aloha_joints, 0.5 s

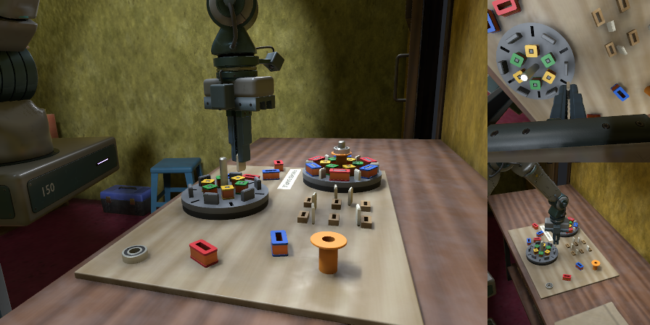R joints 19 28 13 113 -9 40 -53, 516 -64 917, 0 0 -100, 80 -59 0, 4. Torso joints 517. Camera 579 -613 1042, -10 96 -25, 99 9 -5
[0.330, 0.491, 0.234, 1.973, -0.165, 0.696, -0.930, 0.03, 0.517]

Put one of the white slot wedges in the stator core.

[0.325, 0.404, 0.201, 2.251, -0.153, 0.508, -0.834, 0.00, 0.517]
